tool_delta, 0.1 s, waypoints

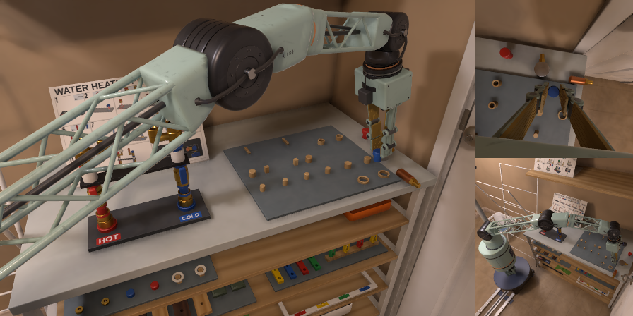R 393 540 849, 20 98 8, 36 0 -93, 30. Base. Camera 623, -2 55 83, 100 4 0

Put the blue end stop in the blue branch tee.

R475498465500500500489 B500500500
